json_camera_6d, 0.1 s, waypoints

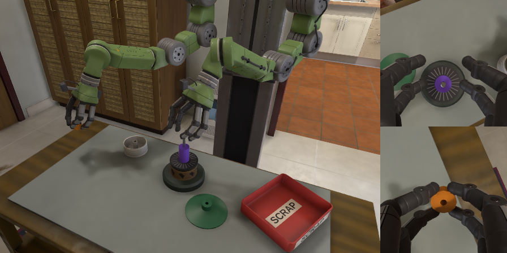R -397 -9 899, -38 90 21, -70 -43 58, 9, tips 19 -12 145, 18 13 146, -18 14 146, -18 -14 145. L -27 12 755, -47 88 13, -63 -43 65, 46, tips 18 31 146, 18 -31 147, -18 -31 146, -18 31 147. Base. Camera 1467, 2 -84 -54
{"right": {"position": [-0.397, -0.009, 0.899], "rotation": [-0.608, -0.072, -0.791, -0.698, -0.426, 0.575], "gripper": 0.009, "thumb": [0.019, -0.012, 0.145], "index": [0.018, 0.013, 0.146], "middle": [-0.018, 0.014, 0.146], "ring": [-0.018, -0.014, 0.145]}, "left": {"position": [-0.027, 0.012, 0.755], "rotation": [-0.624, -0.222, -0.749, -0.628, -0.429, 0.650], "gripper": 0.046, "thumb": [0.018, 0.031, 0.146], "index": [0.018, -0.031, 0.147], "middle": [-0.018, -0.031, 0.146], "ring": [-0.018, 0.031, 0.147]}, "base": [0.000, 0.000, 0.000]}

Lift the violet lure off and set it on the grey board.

{"right": {"position": [-0.397, -0.009, 0.899], "rotation": [-0.609, -0.064, -0.790, -0.699, -0.428, 0.573], "gripper": 0.000, "thumb": [0.019, -0.004, 0.142], "index": [0.019, 0.000, 0.141], "middle": [-0.017, 0.002, 0.141], "ring": [-0.017, -0.001, 0.140]}, "left": {"position": [-0.027, 0.049, 0.779], "rotation": [-0.624, -0.222, -0.749, -0.627, -0.430, 0.650], "gripper": 0.046, "thumb": [0.018, 0.030, 0.146], "index": [0.018, -0.031, 0.147], "middle": [-0.018, -0.029, 0.146], "ring": [-0.018, 0.030, 0.147]}, "base": [-0.001, 0.001, 0.000]}
